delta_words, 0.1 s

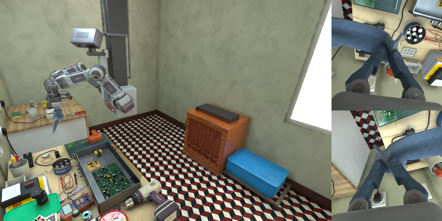R -719 451 1054, 0 100 0, 58 0 -81, 4. L -654 450 964, 0 100 1, 59 1 -81, 3. Base. Camera 758, 2 38 93, 100 -4 0

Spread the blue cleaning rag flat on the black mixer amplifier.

R right 0 open 2 L away 1 open 2 B485561506
